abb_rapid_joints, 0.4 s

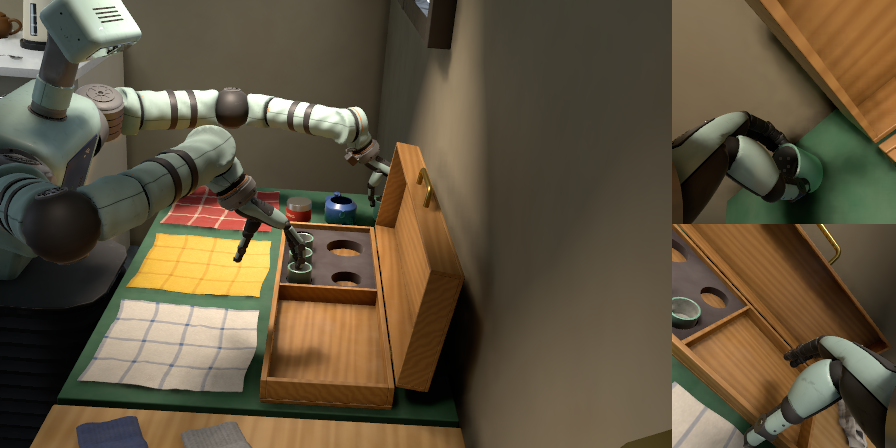R joints 97 85 -62 127 -136 93 -139, 529 -221 934, 0 0 -100, 100 0 0, 81, tips 13 -10 103, 18 89 104, 3 90 105. L joints 94 54 -65 60 86 -72 57, 763 272 852, 0 0 -100, -99 -10 0, 38, tips 13 -13 104, 17 -64 105, 3 -65 105. Torso joints 120. Base. Camera 590 -1326 1483, 4 92 -40, 100 -1 8
T_ROB_R: MoveAbsJ [97.0,85.1,-62.0,126.8,-136.1,92.7,-138.9], vmax, fine, tool0;
T_ROB_R: g_MoveTo 80.6;
T_ROB_R: Set_thumb [12.6,-10.3,103.3];
T_ROB_R: Set_index [17.8,89.0,104.3];
T_ROB_R: Set_middle [3.4,89.6,105.3];
T_ROB_L: MoveAbsJ [93.9,53.6,-65.5,59.9,85.6,-71.6,57.4], vmax, fine, tool0;
T_ROB_L: g_MoveTo 38.4;
T_ROB_L: Set_thumb [12.9,-13.3,104.3];
T_ROB_L: Set_index [17.4,-63.5,105.1];
T_ROB_L: Set_middle [2.7,-65.0,105.2];
Set_torso [119.5];
Set_base [0.0,0.0,0.0];

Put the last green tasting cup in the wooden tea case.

T_ROB_L: MoveAbsJ [97.1,58.8,-63.3,68.1,90.8,-79.2,59.7], vmax, fine, tool0;
T_ROB_L: g_MoveTo 23.8;
T_ROB_L: Set_thumb [13.8,-27.6,101.7];
T_ROB_L: Set_index [17.0,-53.8,103.4];
T_ROB_L: Set_middle [3.0,-59.5,104.2];
Set_base [0.1,0.1,0.0];
